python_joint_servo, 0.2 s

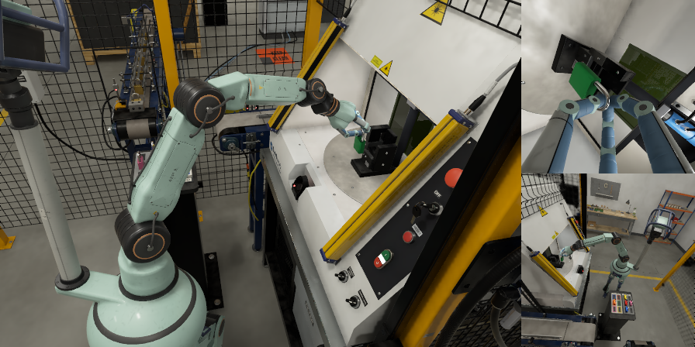R joints 46 22 77 -28 27 44, 456 -563 312, 32 -74 -60, 24 -55 80, 4, tips 0 -12 147, 7 4 146, -9 5 146. Torso joints 235. Base. Camera -564 -414 929, 75 14 -64, 20 -98 2
arm.servo_j([0.805, 0.386, 1.348, -0.497, 0.464, 0.771])
arm.gripper.move(0.004)
arm.move_thumb(0.000, -0.012, 0.147)
arm.move_index(0.007, 0.004, 0.146)
arm.move_middle(-0.009, 0.005, 0.146)
torso.move(0.235)
base.move(0.000, 0.000, 0.000)

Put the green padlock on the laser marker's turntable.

arm.servo_j([0.814, 0.430, 1.301, -0.518, 0.435, 0.788])
arm.gripper.move(0.003)
arm.move_thumb(0.000, -0.010, 0.146)
arm.move_index(0.008, 0.004, 0.146)
